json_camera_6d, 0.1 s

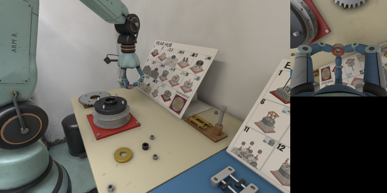R -70 -47 691, -1 91 42, 49 -36 79, 31, tips 0 -24 133, 19 11 133, -20 11 132. Base. Camera 345, 1 -91 -42
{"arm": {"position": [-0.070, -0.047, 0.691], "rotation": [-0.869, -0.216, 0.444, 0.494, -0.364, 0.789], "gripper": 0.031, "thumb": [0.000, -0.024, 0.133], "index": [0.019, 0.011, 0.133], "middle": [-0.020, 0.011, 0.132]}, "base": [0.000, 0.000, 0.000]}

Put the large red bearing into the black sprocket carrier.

{"arm": {"position": [-0.089, -0.043, 0.640], "rotation": [-0.869, -0.216, 0.445, 0.494, -0.357, 0.793], "gripper": 0.016, "thumb": [0.000, -0.019, 0.130], "index": [0.013, 0.007, 0.129], "middle": [-0.013, 0.007, 0.129]}, "base": [0.000, 0.000, 0.000]}
